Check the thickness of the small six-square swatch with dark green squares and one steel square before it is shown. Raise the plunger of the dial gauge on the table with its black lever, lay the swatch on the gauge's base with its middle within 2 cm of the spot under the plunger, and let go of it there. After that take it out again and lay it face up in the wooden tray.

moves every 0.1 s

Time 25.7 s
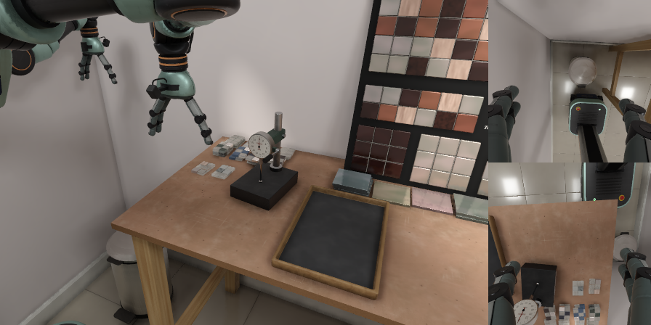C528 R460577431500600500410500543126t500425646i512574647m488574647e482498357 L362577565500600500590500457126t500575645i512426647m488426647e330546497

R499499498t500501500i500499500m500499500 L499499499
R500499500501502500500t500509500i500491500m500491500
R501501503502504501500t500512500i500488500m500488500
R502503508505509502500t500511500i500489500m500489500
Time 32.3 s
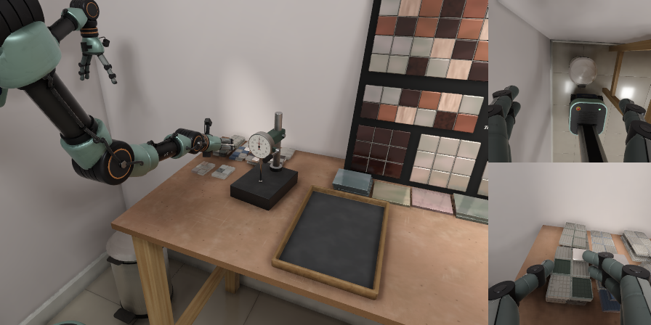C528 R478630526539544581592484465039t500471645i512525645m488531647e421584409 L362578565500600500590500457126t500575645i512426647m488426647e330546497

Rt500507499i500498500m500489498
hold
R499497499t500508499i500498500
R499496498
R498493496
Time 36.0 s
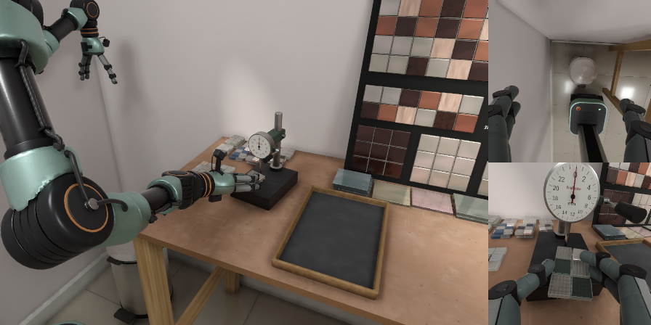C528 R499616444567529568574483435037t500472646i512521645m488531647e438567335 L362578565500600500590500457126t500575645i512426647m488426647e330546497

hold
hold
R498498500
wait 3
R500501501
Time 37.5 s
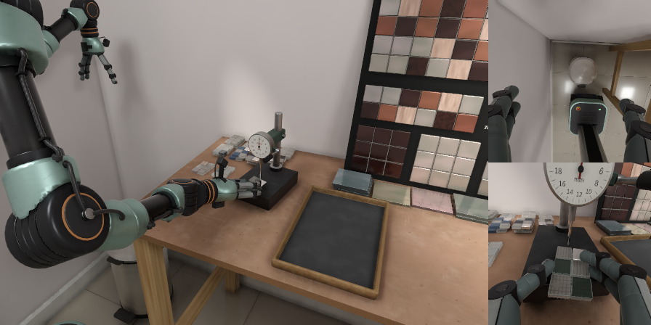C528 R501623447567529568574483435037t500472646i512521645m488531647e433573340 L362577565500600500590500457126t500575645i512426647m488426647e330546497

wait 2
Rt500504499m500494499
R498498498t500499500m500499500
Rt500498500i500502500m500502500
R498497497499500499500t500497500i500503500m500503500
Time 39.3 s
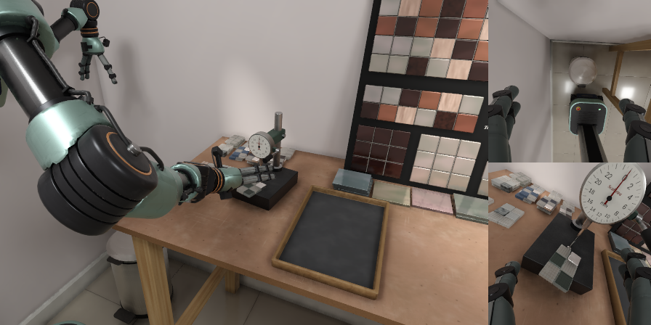C528 R499617442551544574582450473126t500425645i512574647m488574647e455550332 L362577565500600500590500457126t500575645i512426647m488426647e330546497

R498499492500496489500
R499498493499496489500
R500497493498496489500
R501495494497495490500
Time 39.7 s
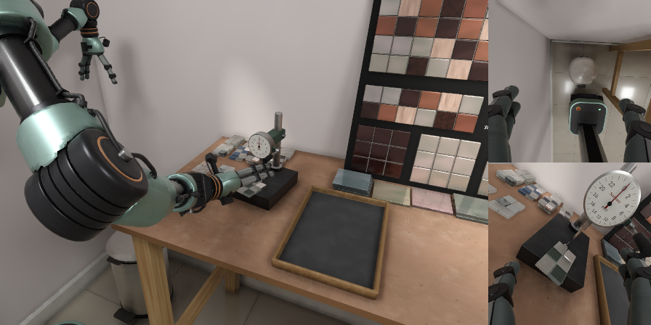C528 R499616439553538576575437479126t500424645i512574647m488574647e453550330 L362578565500600500590500457126t500575645i512426647m488426647e330546497

R504492495495495490500
R505490496493495490500
R506489496493495490500
R506488496493495490500
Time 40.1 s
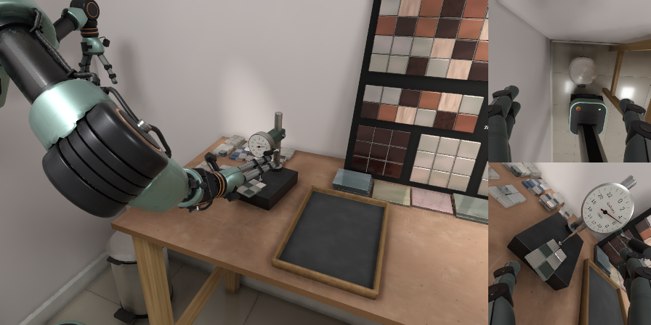C528 R501613437552537577566426491126t500424645i512573647m488574647e459543331 L362577565500600500590500457126t500575645i512426647m488426647e330546497

R506488496493496490500i500501499
R505489497493496491500
R504491498496496491500
R504492499500497491500
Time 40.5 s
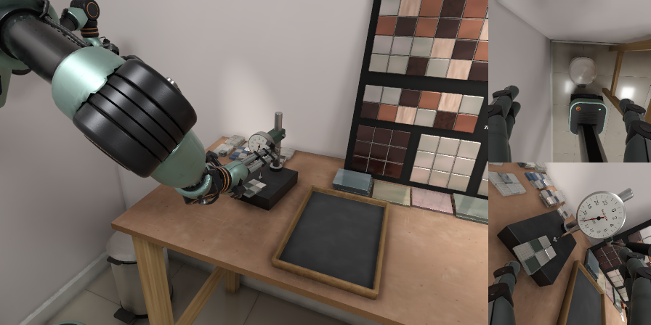C528 R504609437552536577556417501126t500424645i512572647m488574647e467533334 L362578565500600500590500457126t500575645i512426647m488426647e330546497

R504494500504499491500i500503499
R503495502508499492500
R503497503510500492500i500504498
R503498504510500493500
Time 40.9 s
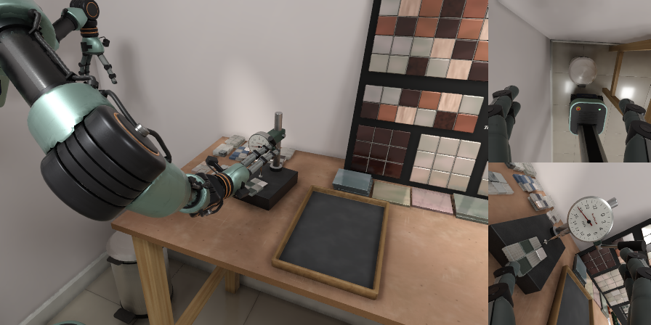C528 R506608438555521581546412492126t500424645i512574646m488574647e458544331 L362577565500600500590500457126t500575645i512426647m488426647e330546497

R502499505510500493500
R502500506509500493500
R502499505508500494500
R502499504507500495500
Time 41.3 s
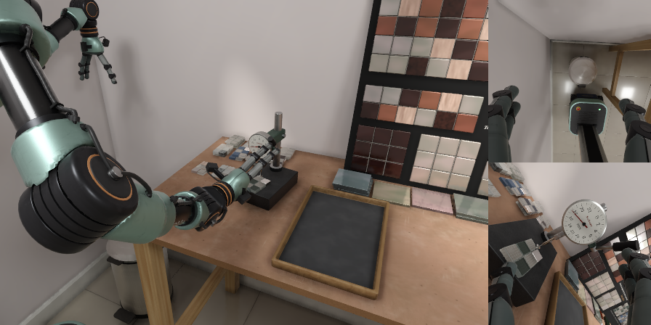C528 R507608439556507582539410482126t500421644i512575646m488574647e449556332 L362577565500600500590500457126t500575645i512426647m488426647e330546497

R502499506506500496500t500504502i500501500
Rt500506503
Ri500500501 L501501502
R503498507503501498500t500506503
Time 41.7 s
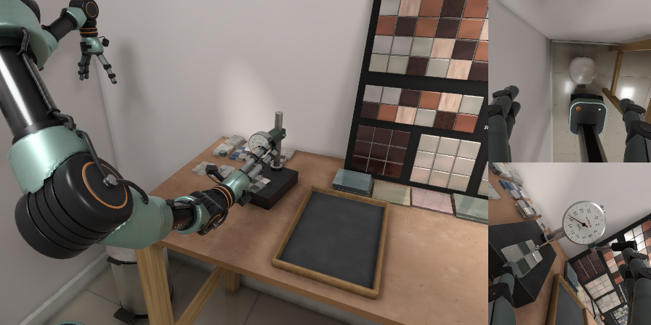C528 R506608439555505583538410481126t500422645i512576646m488574647e447559332 L362577565500600500590500457126t500575645i512426647m488426647e330545497

R503497506t500506502
Rt500507502i500499501
hold
Ri500498501 L499500500
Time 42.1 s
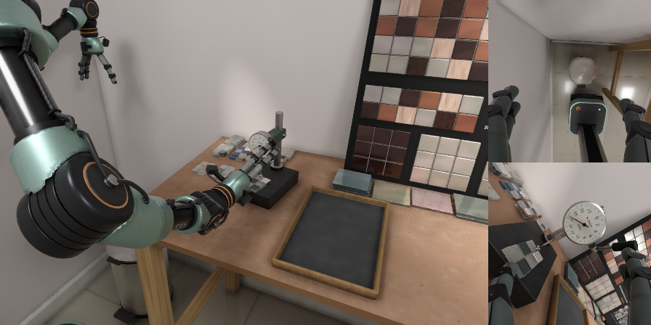C528 R506608440555505583538410480126t500422644i512575647m488574647e447559333 L362577565500600500590500457126t500575645i512426647m488426647e330545498

Rt500508503i500498500
hold
R501496503501502498500t500509504
R500496501500503499500t500510504
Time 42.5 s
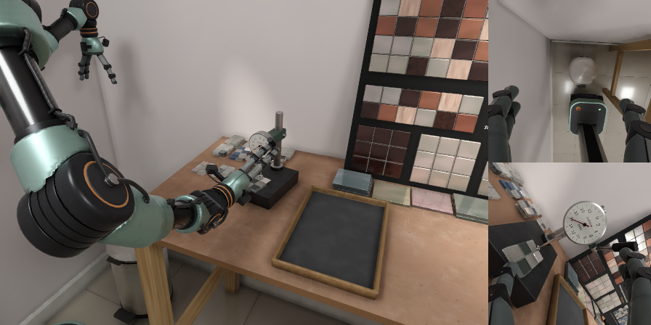C528 R506608440556506583538410481126t500423645i512573647m488574647e447559333 L362577565500600500590500457126t500575645i512426647m488426647e330546497

R499496500500502500500
R498496499500502500500
R497496498500502500500t500508503i500501499
R498496498500501500500
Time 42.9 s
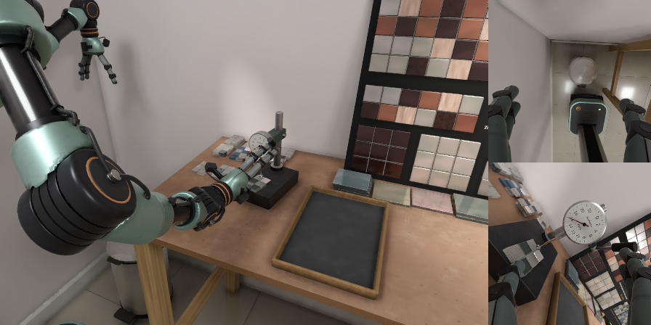C528 R506608439557508582539410482125t500431648i512572647m488574647e448557332 L362578565500600500590500457126t500575645i512426647m488426647e330546497

Rt500497499i500502499
Rt500494498
Rt500494498
Ri500503500
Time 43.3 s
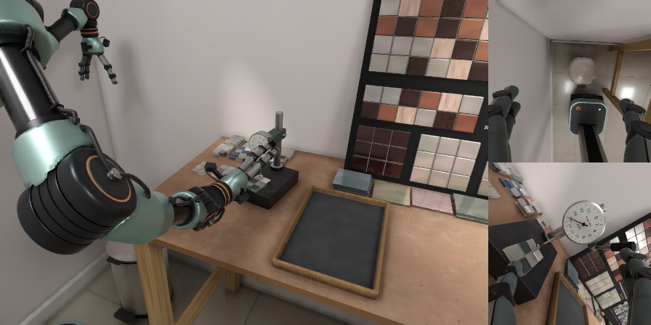C528 R506608439557508582539410481126t500426646i512573647m488574647e448556331 L362578565500600500590500457126t500575645i512426647m488426647e330546497

Rt500498499
hold
hold
hold
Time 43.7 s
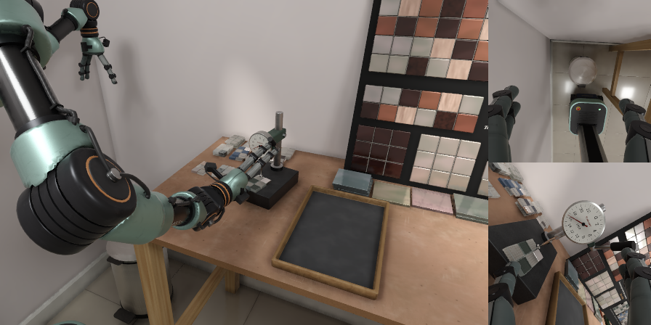C528 R506608439557508582539410481126t500425645i512575647m488574647e448556331 L362577565500600500590500457126t500575645i512426647m488426647e330546497

Ri500500499
R500499501501500499500
R501499503
R502499504501500499500
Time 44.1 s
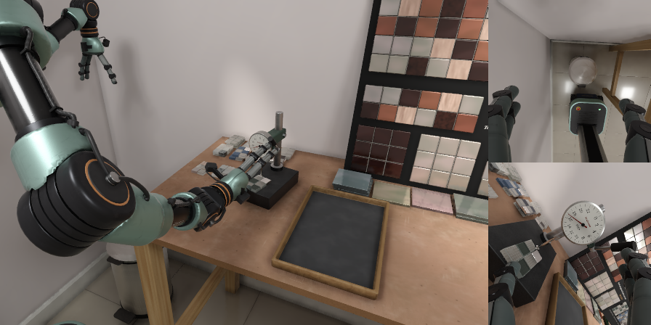C528 R506608440557506582538410480126t500425645i512575646m488574647e447558332 L362577565500600500590500457126t500575645i512426647m488426647e330546497

R503499504502500498500
R503499504503500498500
R502499504503500498500
R501499504502500498500
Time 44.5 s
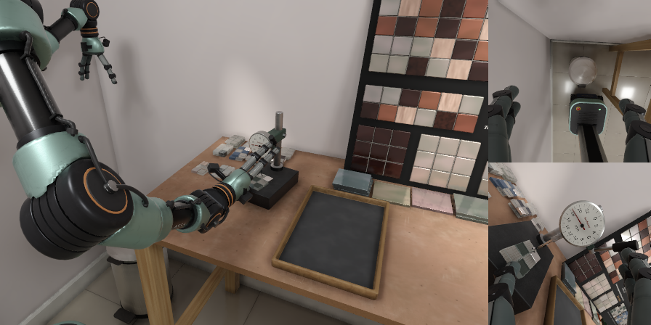C528 R508608442558502582536409477126t500425645i512575646m488574647e445562334 L362577565500600500590500457126t500575645i512426647m488426647e330546497

R500499503502500498500i500499500
R500499501i500499501
R499498500500500500500
hold
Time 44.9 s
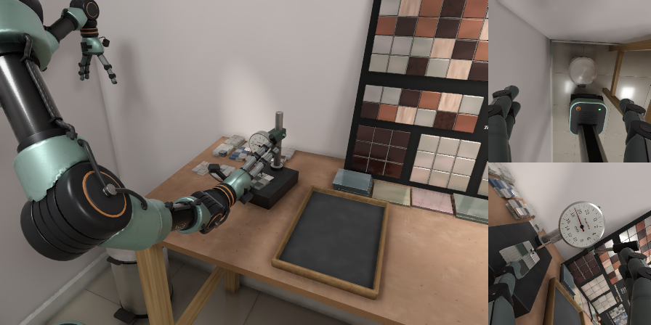C528 R508608442558500582535409476126t500425645i512574647m488574647e444563335 L362577565500600500590500457126t500575645i512426647m488426647e330546497

R499499499
hold
Rt500507500i500493500m500493500
R498498499t500512500i500488500m500488500
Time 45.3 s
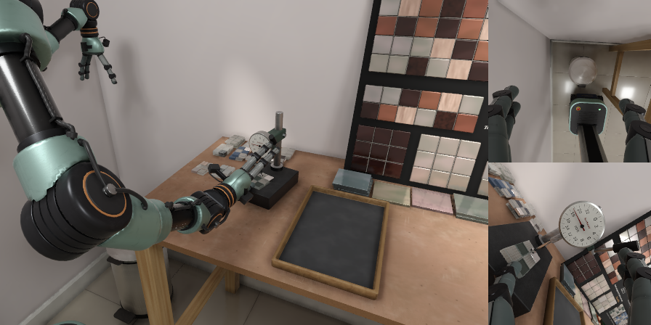C528 R508608442558500582535409476124t500429646i512570647m488570647e444563335 L362577565500600500590500457126t500575645i512426647m488426647e330546497

R498498498t500512500i500489500m500489500
R498499497t500509499i500490499m500490499
R497499497t500507500i500490500m500490500
R497500497t500505500i500490500m500489500
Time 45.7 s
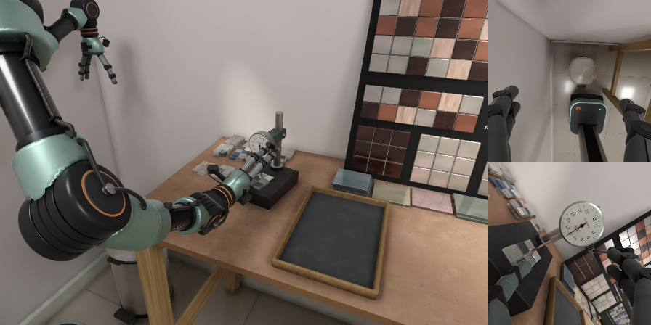C528 R507608441558500582535409476100t500440645i512557647m488558647e444563335 L362577565500600500590500457126t500575645i512426647m488426647e330546497

R497500497t500506500i500489500m500488500
R497501497t500506500i500489500m500489500
R496502498500500501500t500507500i500489500m500489500
R496503500501501503500t500508500i500496500m500495500
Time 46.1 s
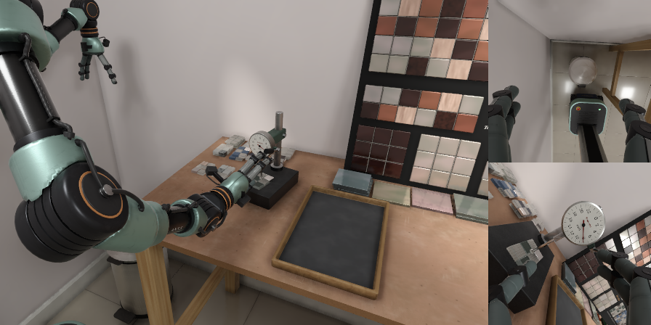C528 R506609441558501582536410476077t500448646i512542647m488543647e444563334 L362577565500600500590500457126t500575645i512426647m488426647e330546497

R496503502503502506500t500509500i500496500m500495500
R497503503504503510500t500509500i500497500m500496500
R497504504505503514500t500499500i500499500m500499500
R497503505506504516500t500501500i500496500m500496500
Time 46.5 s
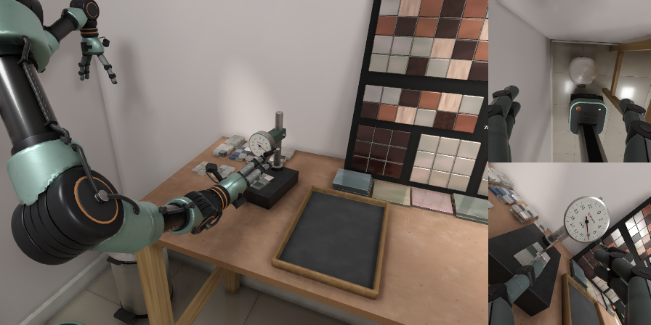C528 R506611442561505579549419468068t500455646i512540647m488540647e442565335 L362578565500600500590500457126t500575645i512426647m488426647e330546497

R497503506506505517500t500505499i500493499m500493499
R497504506506505518500t500509499i500491499m500491499
R497504506506504518500t500509499
R496504506506504518500t500501500i500504500m500504500
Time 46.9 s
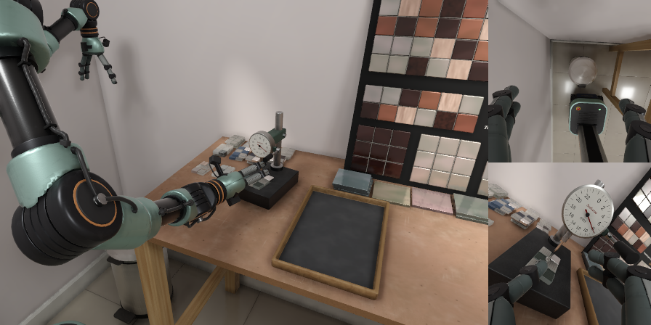C528 R505613445563514576565436458052t500463645i512532646m488532646e441566336 L362578565500600500590500457126t500575645i512426647m488426647e330546497

R497504506507505518500
R497504506507505518500
R497503506506504517500
R497503506506504518500
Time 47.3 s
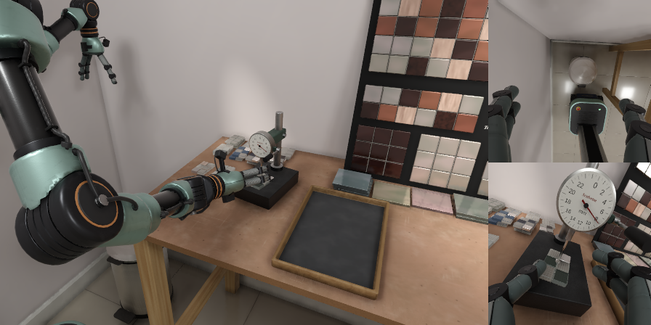C528 R504616448564524574575459448060t500461645i512537646m488538646e440567337 L362578565500600500590500457126t500575645i512426647m488426647e330546497

R497503505506505517500
R498504504505504515500
R498503504504503513500
R498501502503502509500
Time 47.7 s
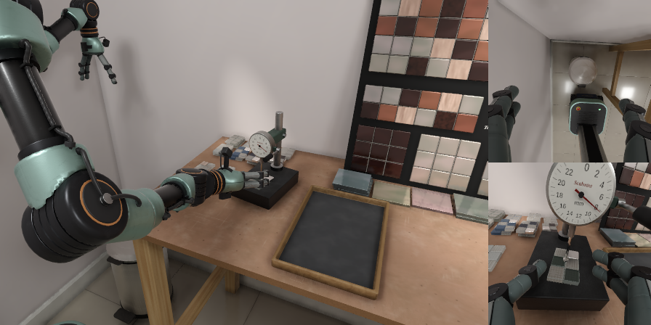C528 R503618450562532572579480442060t500461645i512538646m488538646e441568339 L362578565500600500590500457126t500575645i512426647m488426647e330546497

R498500501502502505500
R499499500501501502500
hold
hold
hold
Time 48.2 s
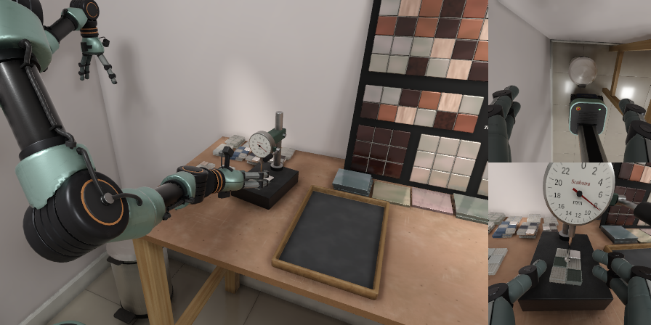C528 R503618450562533572578483440060t500461645i512538646m488538646e442568339 L362578565500600500590500457126t500575645i512426647m488426647e330546497

R501500501t500501500i500499500m500499500
R503501504501500499500
R504503508
R506505510502500499500
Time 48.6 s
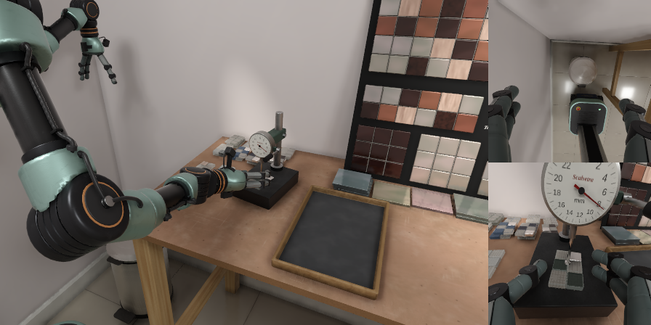C528 R505619453562531572578483440059t500461645i512537646m488537646e441570341 L362577565500600500590500457126t500575645i512426647m488426647e330546497

R506506509
R505508507501500499500
R503507504
R501507502 L499499499
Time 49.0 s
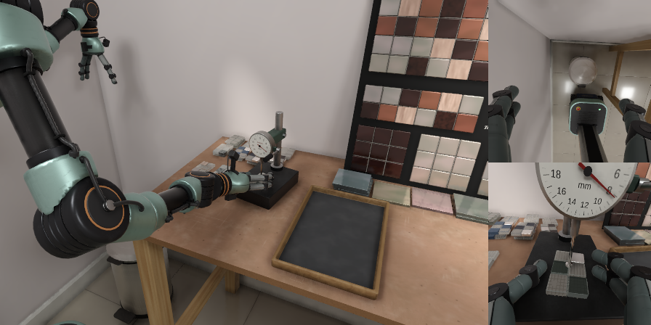C528 R507622455562530572578483440058t500461645i512537646m488537646e439574346 L362578565500600500590500457126t500575645i512426647m488426647e330546497

R500504501
R499503500
hold
hold
hold
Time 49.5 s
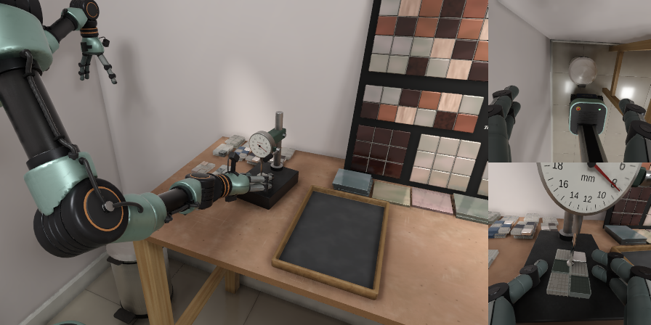C528 R507623456562529573578483440058t500462645i512537646m488537646e438575348 L362578565500600500590500457126t500575645i512426647m488426647e330546497

Rt500508500i500492500m500492500
Rt500512500i500488500m500488500
Ri500488500m500488500
Rt500502500i500498500m500499500
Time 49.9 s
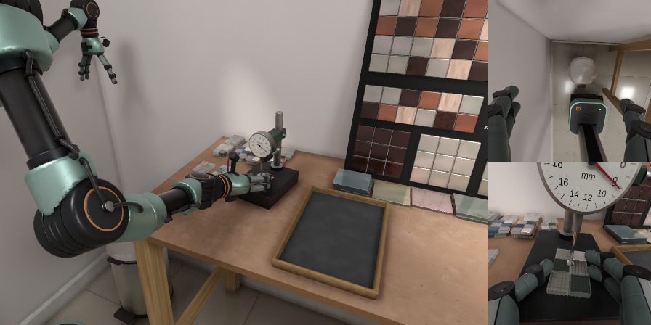C528 R507624456562530573578483440041t500470646i512526646m488530647e438575348 L362578565500600500590500457126t500575645i512426647m488426647e330546497

Rt500503499i500500499m500497499
Rt500506498i500499499m500494498
hold
Rt500509498i500495499m500492498
Rm500492499
hold
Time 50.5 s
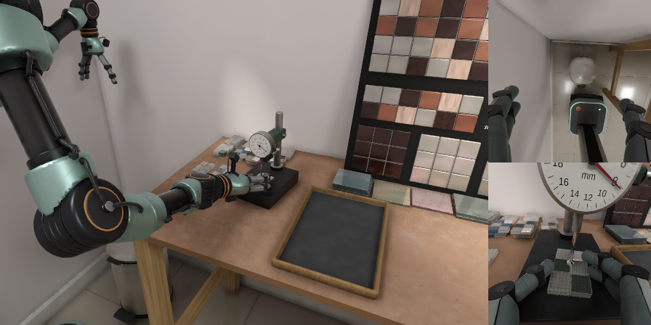C528 R507624456562530572578483440038t500471645i512523645m488531646e438575348 L362578565500600500590500457126t500575645i512426647m488426647e330546497

Rm500491499
Ri500499500m500489498
Ri500499500
hold
R499498498
R497498495
R495498493
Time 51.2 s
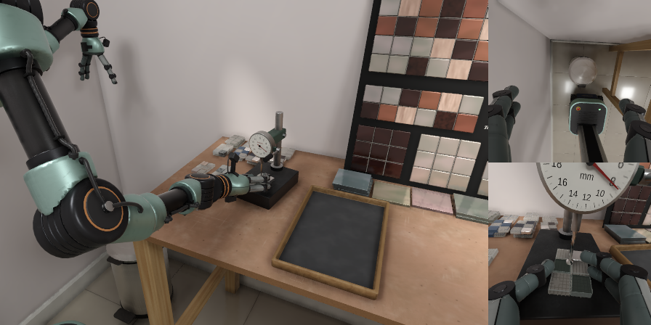C528 R507624455562530572578483440038t500472645i512522645m488531647e438575347 L362578565500600500590500457126t500575645i512426647m488426647e330546497

R492497489
R490497486
R490496481500501499500
R493495477
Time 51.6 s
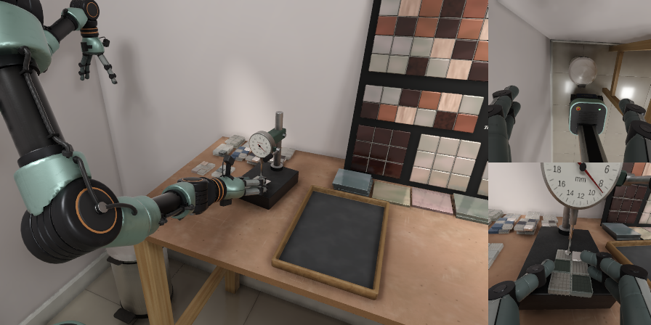C528 R504623450563530572578483440037t500472645i512522645m488531647e437572341 L362577565500600500590500457126t500575645i512426647m488426647e330546497

R498493471501503499500
R505491467501505499500
R514491466501506499500
R522492465500506498500
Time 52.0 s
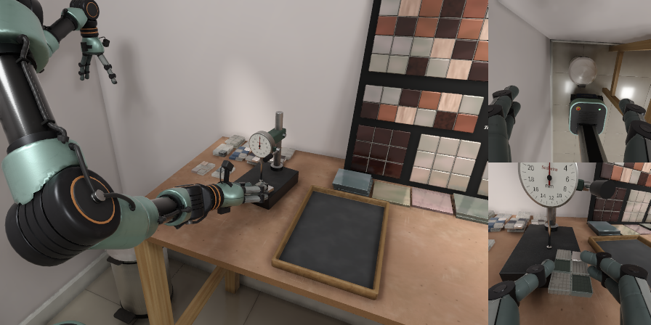C528 R506620437567529569574482435037t500472645i512522645m488531647e442562332 L362577565500600500590500457126t500575645i512426647m488426647e330546497

R530495467500506498500
R537497469500506499500
R543500472500506500500
R547502474499505501500
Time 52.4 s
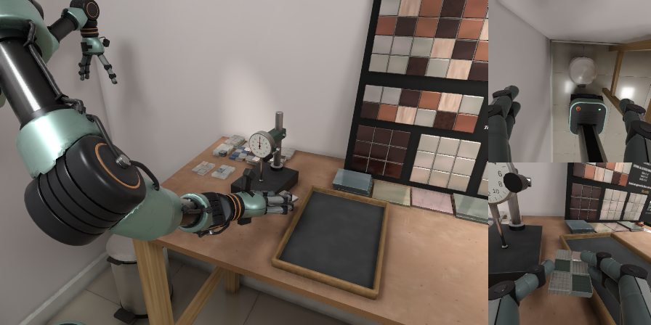C528 R521619423573528563568481429037t500472645i512522645m488531647e453552331 L362577565500600500590500457126t500575645i512426647m488426647e330546497

R548503476499505502500
R548503475499506502500
R542503477498506503500
R536502480498505503500
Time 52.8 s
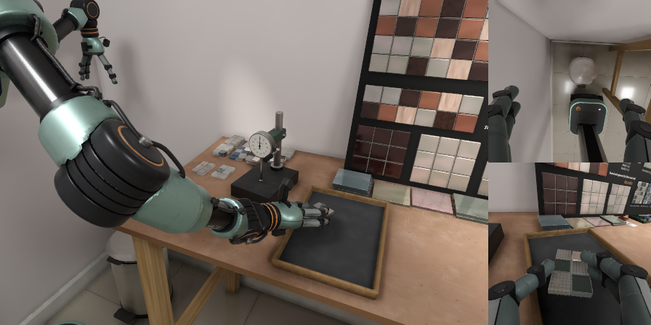C528 R539621415576531558564482425037t500472645i512522645m488531647e459549335 L362578565500600500590500457126t500575645i512426647m488426647e330546497

R527501486499504502500
R516501491499503501500
R507500495
hold
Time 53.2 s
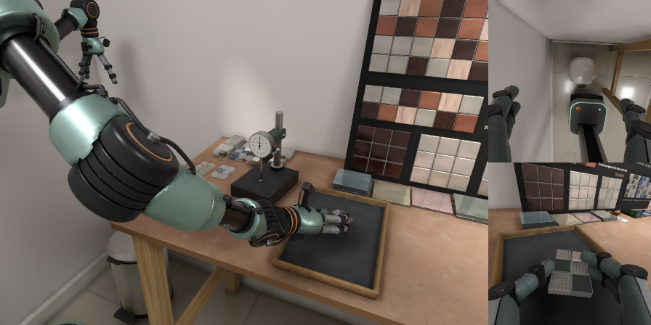C528 R550622409577534554561483423037t500472645i512522645m488531647e460549337 L362578565500600500590500457126t500575645i512426647m488426647e330546497

R499498499
hold
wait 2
R500501500
R501504501
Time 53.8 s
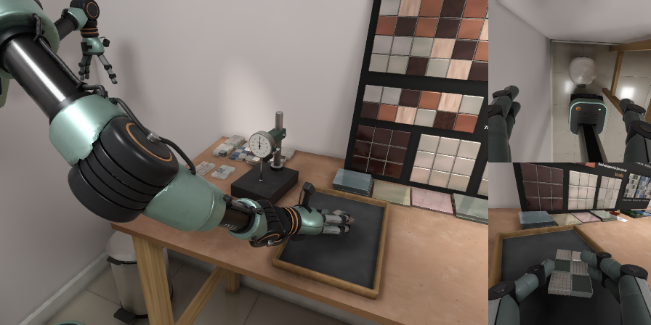C528 R550623409577534553561483423037t500472645i512522645m488531647e460550337 L362578565500600500590500457126t500575645i512426647m488426647e330546497

R502508501
R503511501
R503512501
R503512501
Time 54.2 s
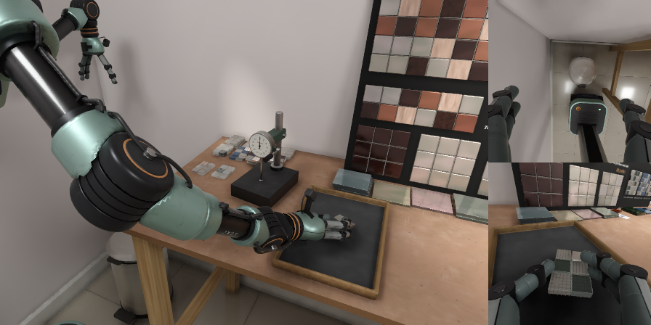C528 R551627410577534553561483423037t500472645i512522645m488531647e457557341 L362577565500600500590500457126t500575645i512426647m488426647e330546497

R502509501
R500507500
R500504500
R499502500
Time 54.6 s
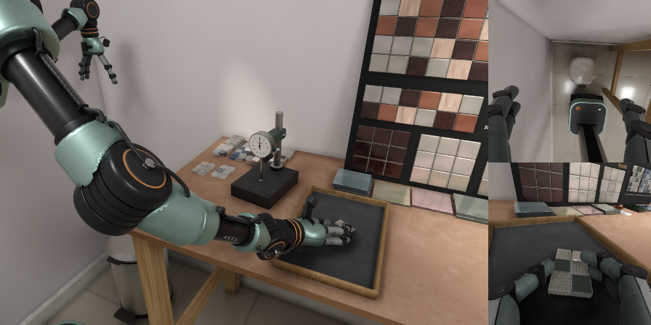C528 R552631410577534553561483423037t500472645i512522645m488531647e456561344 L362577565500600500590500457126t500575645i512426647m488426647e330546497

hold
R499499499
hold
hold
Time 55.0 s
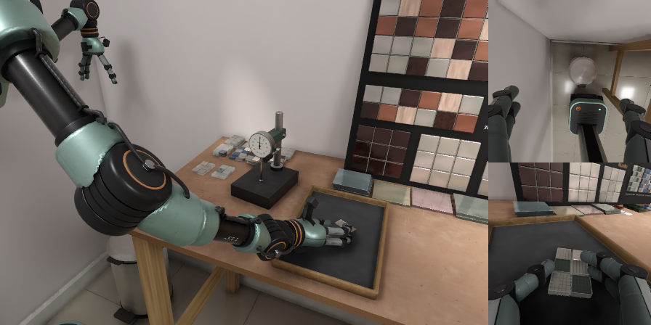C528 R553632410577534553561483423037t500472645i512522645m488531647e456561345 L362578565500600500590500457126t500575645i512426647m488426647e330546497

R498498499t500505499m500492498
R497497499t500502500m500497500
R498496499t500499500i500501500m500501500
R499494499t500498500i500502500m500502500
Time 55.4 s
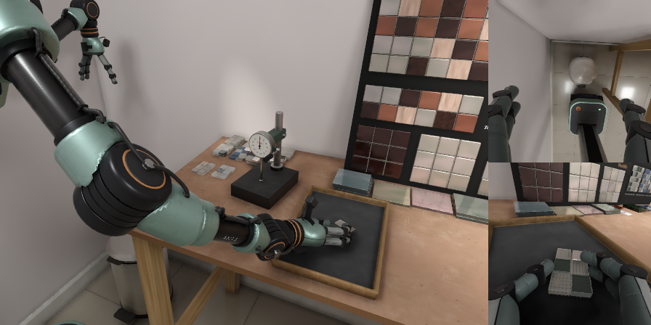C528 R552631410577534553561483423040t500470645i512522645m488532647e456561344 L362578565500600500590500457126t500575645i512426647m488426647e330546497

R499489500t500497500i500504500m500503500
R500483501t500496500i500505500m500504500
R504474503t500488500i500516501m500511500
R508467505t500488500i500517501
